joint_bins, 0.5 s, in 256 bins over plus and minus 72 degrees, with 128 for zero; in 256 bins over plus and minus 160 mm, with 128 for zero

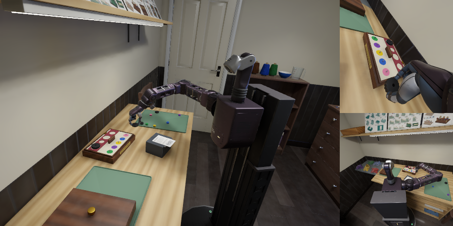R joints 89 78 -95 107 73 -51 26, 496 -335 105, -1 0 -100, 99 14 -1, 21, tips 13 16 104, 13 61 105, 5 38 54, -9 35 48, -18 35 44. Torso joints 651. Base. Camera 566 743 669, -24 -88 -41, -97 22 8

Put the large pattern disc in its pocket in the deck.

130 88 124 77 141 133 115 19 128 128 128 128 128 128 128 128 128 128 128 128 128 128 128 128 128 128 128
